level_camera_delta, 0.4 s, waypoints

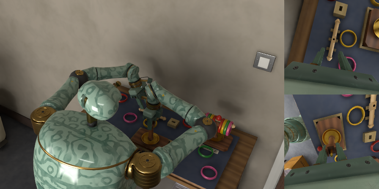R 81 1098 1182, -1 100 0, 50 1 87, 27. L 50 1157 1415, 37 91 -20, -49 1 -87, 44. Base. Camera 2085, 2 61 79, 100 -3 0

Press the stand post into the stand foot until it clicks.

R500514500500500500487 L500500500500500500500 B500500500
